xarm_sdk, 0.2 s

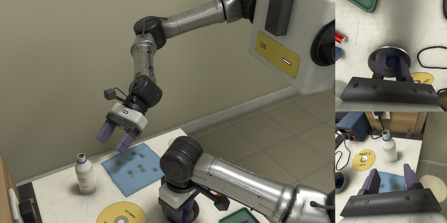R 617 68 853, 71 50 -50, 57 -82 0, 58. L 501 281 778, 1 0 -100, 87 48 1, 26. Base. Camera 681 719 1413, -26 -77 -58, -94 33 -1
right.set_servo_cartesian([617.5, 67.6, 853.2, 179.7, -60.1, 35.2])
right.set_gripper_position(526)
left.set_servo_cartesian([501.3, 280.6, 778.3, 179.6, 0.1, 119.0])
left.set_gripper_position(236)
base.move(0.0, 0.0, 0.0)

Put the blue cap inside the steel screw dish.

right.set_servo_cartesian([617.4, 67.5, 853.2, 179.6, -60.1, 35.3])
left.set_servo_cartesian([501.3, 280.4, 777.0, 179.8, 0.0, 119.0])
left.set_gripper_position(340)
